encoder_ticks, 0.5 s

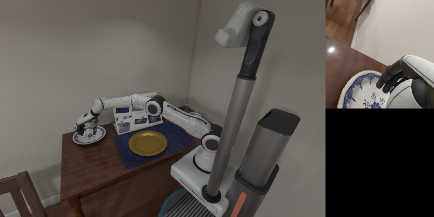R joints -26 65 42 6 42 -52, 830 424 61, 15 -8 -98, 60 80 3, 66, tips 21 23 176, 29 110 178, 6 110 178, -18 111 173, -39 113 155. Torso joints 453. Base. Camera -212 643 770, 65 -61 -46, -67 -74 4
1753,2783,2525,2112,2521,1461,66,21,23,176,29,110,178,6,110,178,-18,111,173,-39,113,155,453,0,0,2048

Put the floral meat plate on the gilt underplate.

1730,2754,2634,2151,2423,1483,66,21,22,176,29,110,178,6,110,178,-18,111,173,-39,114,155,453,0,0,2048
